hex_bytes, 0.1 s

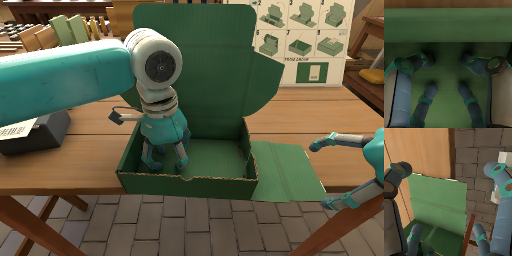R 253 255 172, 2 92 39, -74 28 -61, 111, tips 0 -62 124, 62 0 123, 0 63 124, -63 0 124. L -48 317 260, 4 100 -1, -66 3 75, 45, tips 0 30 124, 29 0 124, 0 -29 123, -29 0 123. Base. Head 0 42. Camera 334, 0 67 74, 100 0 0

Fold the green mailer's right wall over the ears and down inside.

8118728428AD7568023B680081D8007CC8008018007CD80183A8008007E27DF7EA8097F67F7A298007F07FF800800800800800800800800800800800800800800
